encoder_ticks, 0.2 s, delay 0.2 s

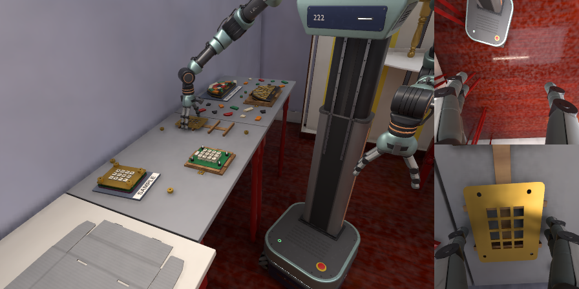R joints -25 57 66 70 -54 -43, 240 -637 23, 1 1 -100, 95 31 1, 126, tips 0 -75 145, 12 74 147, -12 74 147. L joints -28 5 128 4 -99 -75, 262 249 116, 0 0 -100, -21 98 0, 126, tips 0 75 145, 12 -74 147, -12 -74 147. Torso joints 924. Base. Camera 1011 319 621, -60 -60 -53, -68 73 -6
1763,2696,2799,2849,1438,1555,126,0,-75,145,12,74,147,-12,74,147,1729,2100,3500,2094,916,1195,126,0,75,145,12,-74,147,-12,-74,147,924,0,0,2048

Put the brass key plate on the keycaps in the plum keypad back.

1767,2693,2794,2846,1437,1551,123,0,-66,145,12,65,147,-12,66,147,1729,2100,3500,2093,916,1195,126,0,75,145,12,-74,147,-12,-74,147,924,0,0,2048
